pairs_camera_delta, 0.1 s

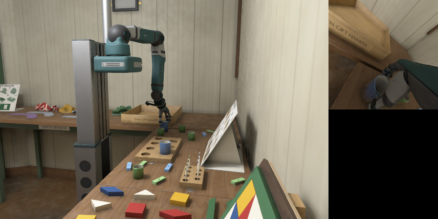R 0 93 1767, 0 99 17, 53 -14 83, 80, tips 15 -1 124, 21 94 125, 4 95 125. Base. Camera 456, 0 -99 -17

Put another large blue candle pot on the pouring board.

position x=+0 y=+8 z=+1 rotation rx=+0.2 ry=+0.0 rz=-0.1 grip=+1 thumb thumb_x=+0 thumb_y=-1 thumb_z=+0 middle middle_x=+0 middle_y=+0 middle_z=+1 | base forward=+0 left=+0 turn_left=+0.0
